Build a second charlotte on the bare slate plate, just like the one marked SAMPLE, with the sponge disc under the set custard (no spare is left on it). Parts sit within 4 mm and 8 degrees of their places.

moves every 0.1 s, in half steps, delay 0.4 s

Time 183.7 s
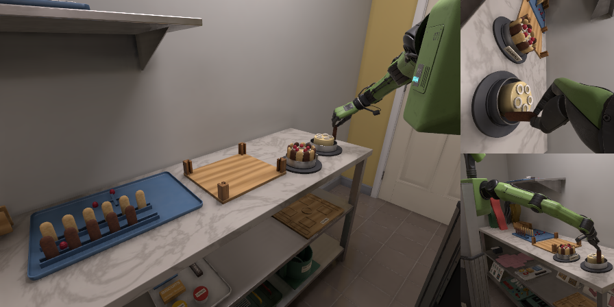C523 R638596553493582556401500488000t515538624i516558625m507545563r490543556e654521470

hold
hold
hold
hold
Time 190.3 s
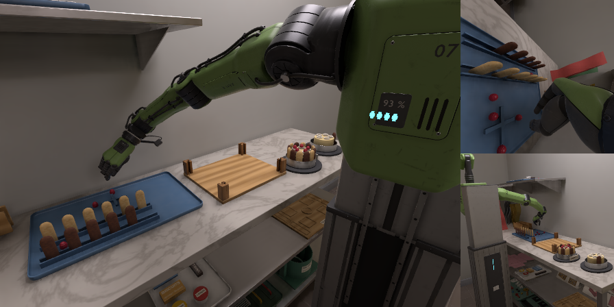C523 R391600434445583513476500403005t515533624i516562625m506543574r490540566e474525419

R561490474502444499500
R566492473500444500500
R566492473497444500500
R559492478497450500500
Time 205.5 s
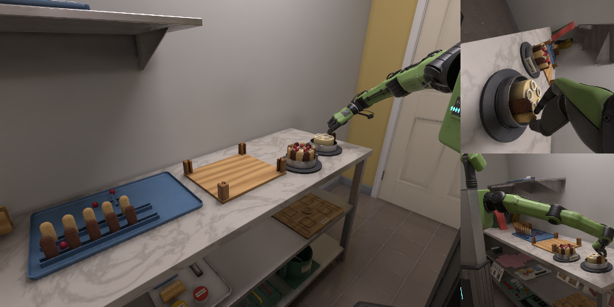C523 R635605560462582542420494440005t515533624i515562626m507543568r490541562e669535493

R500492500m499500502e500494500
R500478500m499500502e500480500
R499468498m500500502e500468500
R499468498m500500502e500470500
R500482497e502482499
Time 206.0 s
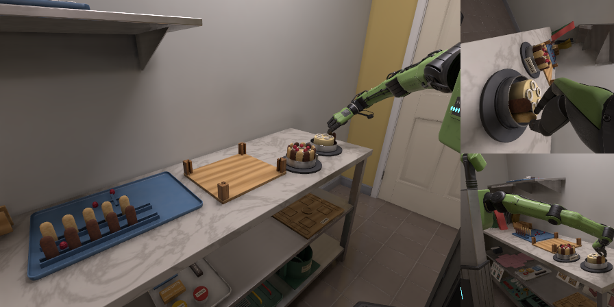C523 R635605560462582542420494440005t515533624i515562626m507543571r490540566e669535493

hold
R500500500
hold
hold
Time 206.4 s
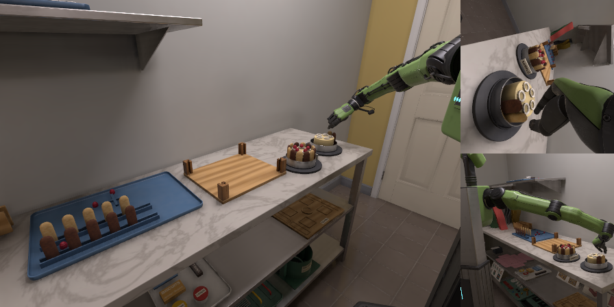C523 R635599560462582542420494440005t515532624i515562626m506543574r490540566e669530493

hold
B502500503
B505500510
B510500519
B514500527
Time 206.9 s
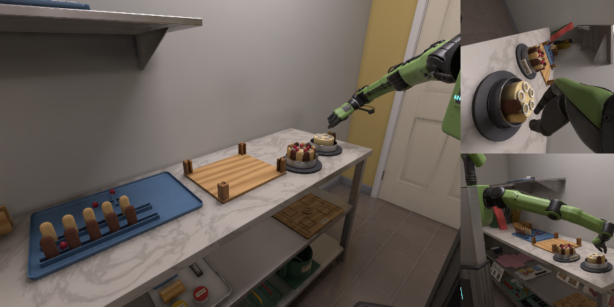C523 R635599560462582542420494441005t515532624i515562626m506543574r490540566e669529493

R492500499 B519500533
B523501540
B526501548
R496500498500500500500 B529501552
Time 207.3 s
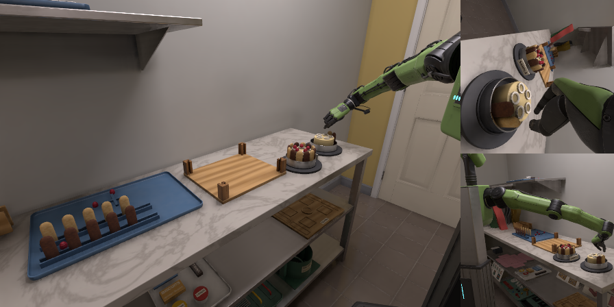C523 R626599560460582541422494437005t515532624i515562626m506543574r490540566e663529494

B532501557
B535501565
B536501570
B538502575
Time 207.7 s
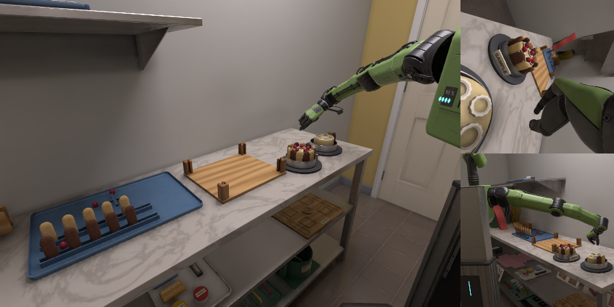C523 R589599555455582535432494427005t515532624i515562626m506543574r490540566e635529495

R499498498 B539502578
B539502579
B538502579
B538502579
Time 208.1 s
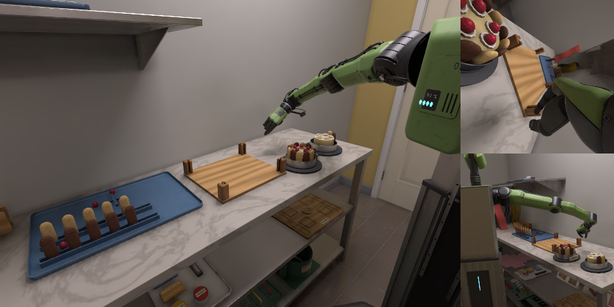C523 R538599539449582525448494415005t515532624i515562626m506543574r490540566e595529490

B537502576
B535502573
R502498499 B533502569
B530502564
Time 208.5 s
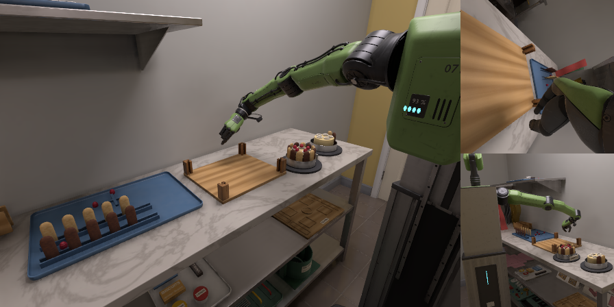C523 R483599507445582512470494405005t515532624i515562626m506543574r490540566e551529473

B527501556
B523501549
R504498502 B519501541
B515501534
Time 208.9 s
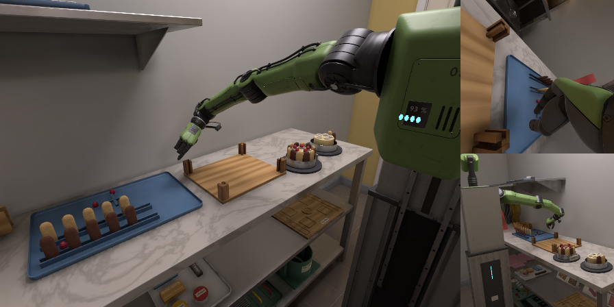C523 R441599468443582500492494401005t515532624i515562626m506543574r490540566e515529449

R502498503 B511500524
R504500505 B507500515
hold
hold
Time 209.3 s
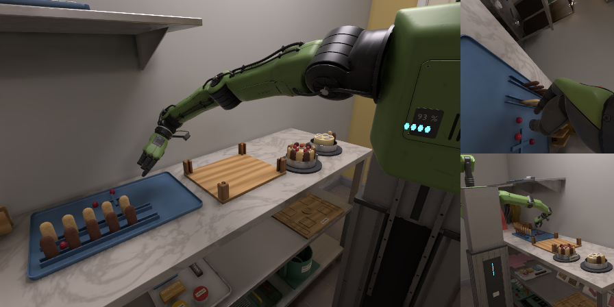C523 R418599436444582491507494400005t515532624i515562626m506543574r490540566e494529429

R506498488500492500500t500498500i500501499 B500500500
R506498469503482500500t500494500i500505499
R507498451504472502500i500505500
R512498439504464502500
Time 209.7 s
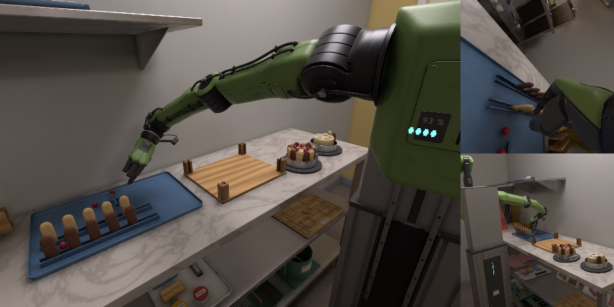C523 R412599426444582489511494401005t515532624i515562626m506543574r490540566e488529422

R516498431504460502500
R519498428504458502500
R519498434504462502500
R515498445504468502500
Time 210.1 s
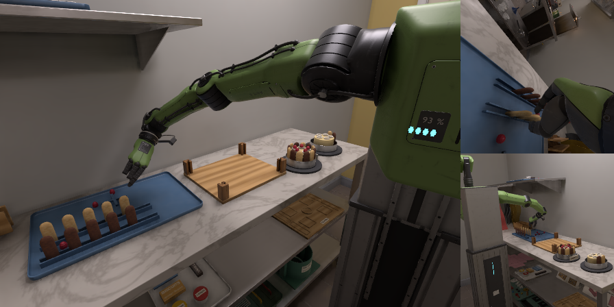C523 R414599420446582483523495403011t515528624i516565625m506543574r490540566e487527422

R510498461503478500500
R507498477502488499500
R504498489500494500500
hold
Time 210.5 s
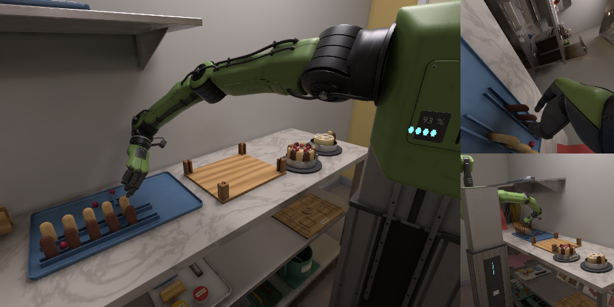C523 R417599405451582471550499414013t515527624i515566626m506543574r490540566e483521419

hold
hold
R500496503
R501492504497500500500
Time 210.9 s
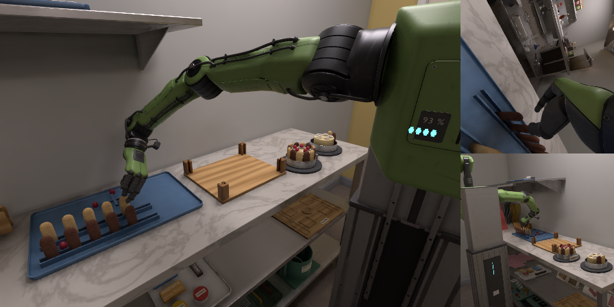C523 R419599399454582467560501420013t515527624i515566626m506543574r490540566e481519417

hold
R501498502
hold
hold
hold
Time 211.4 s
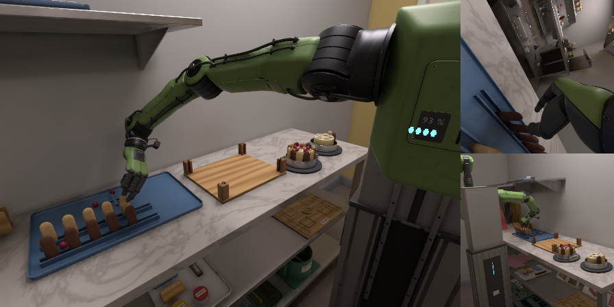C523 R419598400454582466560500420013t515527624i515566626m506543574r490540566e481519418

R500510500e499510498
R500526500e499526498
R500540500e500540500
R500544500e500542500
R500538500e499538498
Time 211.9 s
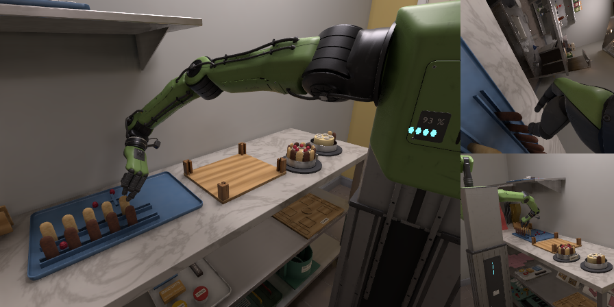C523 R419598400454582465560500420013t515527624i515566626m506543574r490540566e482519418

R500522500e499522498
hold
hold
hold
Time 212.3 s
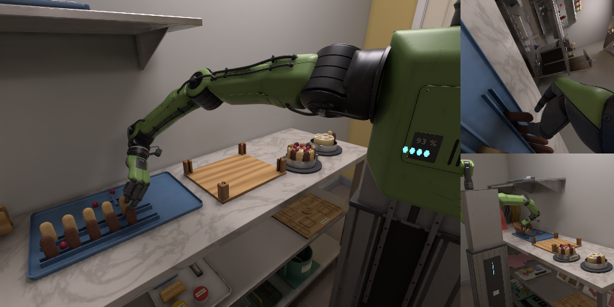C523 R419606400454582465560499420013t515527624i515566626m506543574r490540566e482526418

hold
R500500500i500499500
Rt500504500i500495500
Ri500495500
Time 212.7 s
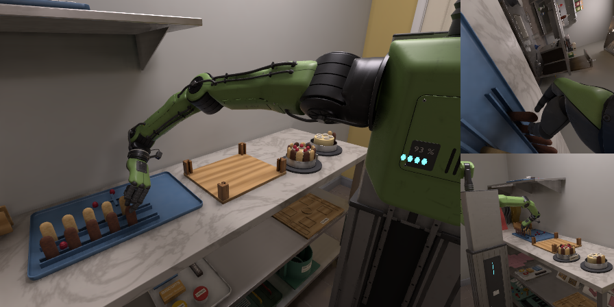C523 R419608400454582465560500420013t515527624i515566626m506543574r490540566e482529418

Ri500495500
Rt500503501i500494500
Rt500503501i501494500
Rt500504500i501494500
Rt500506500i501494500
Rt500503500i500497500
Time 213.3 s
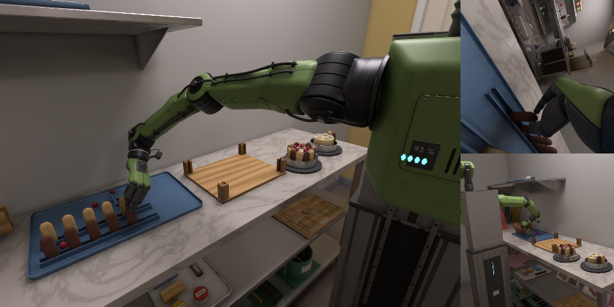C523 R419608400454582465560500420007t515530624i516562626m506543574r490540566e482529418

Rt500506498i500494497r500500499
Rt501509496i502490495m500500497r500500497
Rt501512496i502490495
Rt501513496i502489496m500500497r500500497
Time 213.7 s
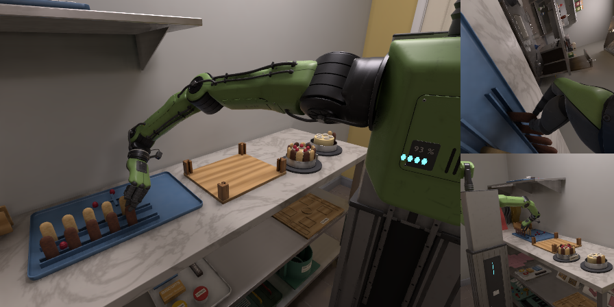C523 R419608400454582465560500420002t515533625i516556626m506543574r490540566e482529418

Rt501512497m500500497r500500497
Rm500500497
Rt501511497m500500497r500500497
hold
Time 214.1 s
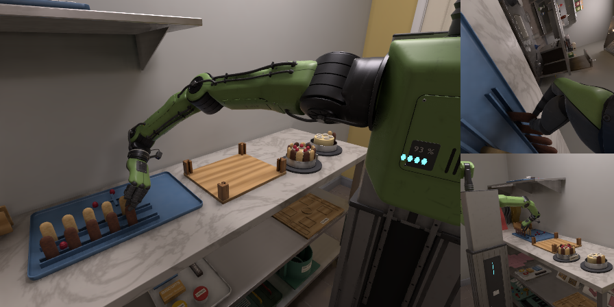C523 R419608400454582465560500420000t515534624i517555625m506543572r490540564e482529418

Rm500500497r500501497
R500496500
R500484500e499484498
R500468500m500500497r500501498e499466498
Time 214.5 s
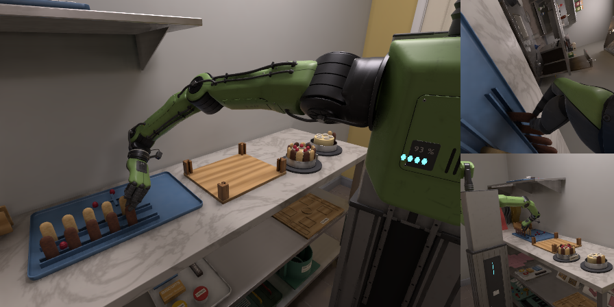C523 R419608400454582465560500420000t515535624i516555626m506543568r490540560e482529418

R502452499e499456498
R503444498e498452497
R502446499m500501499r500501499e499452498
R502450499e499454498
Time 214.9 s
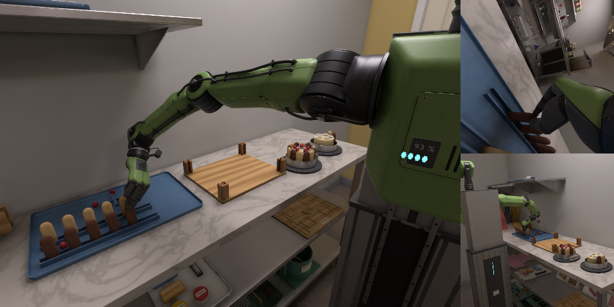C523 R419606400454582465560499420000t515534624i516555626m506543566r490541558e481528418

R503454498e500454500
R503454498e500454500
R504454499e500454500
R503458500e500456500
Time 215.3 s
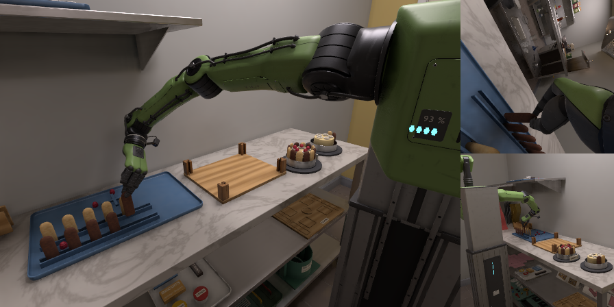C523 R419595400455582465560499420000t515535624i516555626m506544563r490543556e481518417

R502470499e501462502
hold
hold
hold
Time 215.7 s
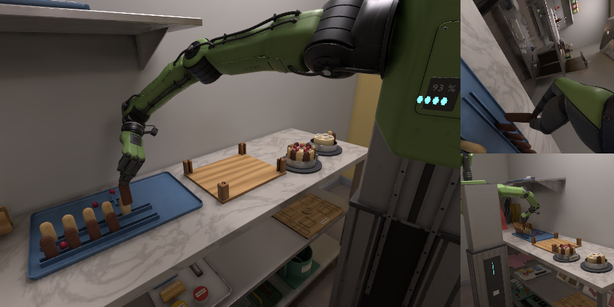C523 R419585400455582465560499420000t515535624i516555626m506544563r490543555e481508417

hold
R500498500
hold
B495500495
